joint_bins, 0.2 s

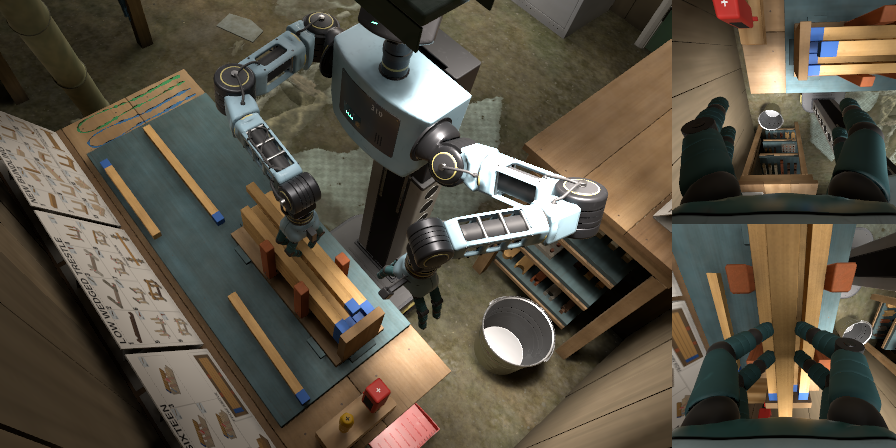R joints 94 -2 -91 84 95 -90 -93, 395 104 250, 0 -1 -100, -100 2 0, 19, tips 18 -17 131, 19 18 131, -19 18 131, -19 -17 131. L joints 27 115 -10 123 -61 93 -67, 331 382 372, 0 0 -100, -5 -100 0, 112, tips 19 66 131, 19 -66 131, -19 -66 131, -19 66 131. Torso joints 804. Base. Camera 764 591 1414, -35 -35 -87, -77 64 5

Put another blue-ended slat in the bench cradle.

126 127 126 128 126 130 128 9 128 128 128 128 128 128 128 128 128 128 128 128 129 128 127 128 128 128 128 255 128 128 128 128 128 128 128 128 128 128 128 128 128 128 128 128
